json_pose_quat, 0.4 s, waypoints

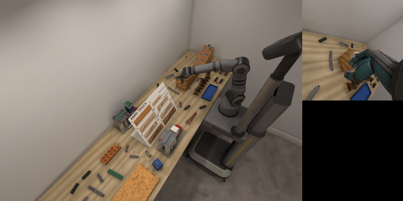R 461 40 223, 2 0 -100, 57 -82 1, 25, tips 12 20 104, 18 58 106, 3 58 105. Base. Camera 49 900 1091, 44 -48 -76, -80 -60 -8
{"arm": {"position": [0.461, 0.040, 0.223], "rotation": [0.003, 0.954, 0.301, 0.010], "gripper": 0.025, "thumb": [0.012, 0.020, 0.104], "index": [0.018, 0.058, 0.106], "middle": [0.003, 0.058, 0.105]}, "base": [0.000, 0.000, 0.000]}

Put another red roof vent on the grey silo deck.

{"arm": {"position": [0.467, -0.129, 0.224], "rotation": [0.005, 0.998, 0.064, 0.004], "thumb": [0.013, 0.020, 0.105], "middle": [0.003, 0.059, 0.105]}}
